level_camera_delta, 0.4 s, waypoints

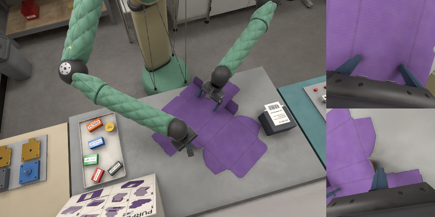R 59 891 201, 30 95 -8, -78 19 -60, 0. L 171 935 450, -20 96 -18, -67 0 74, 110. Base. Camera 1802, -7 91 41, 100 8 0

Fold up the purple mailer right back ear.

R553507542512488528500 L501513500500500500501 B500500499
